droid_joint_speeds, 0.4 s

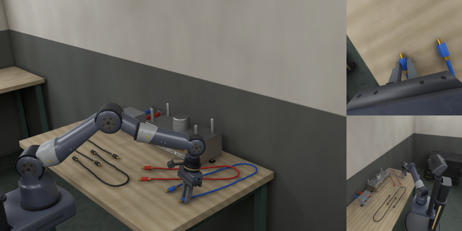R joints 49 67 40 -7 86 152, 423 -463 14, -24 8 -97, 33 94 0, 17. Torso joints 448. Base. Camera -652 -1455 938, 67 64 -36, 67 -74 -6

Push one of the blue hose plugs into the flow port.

[-0.09, -0.23, 0.14, -0.01, 0.09, 0.02, 1.00, 0.000, 0.000, 0.000, 0.000]
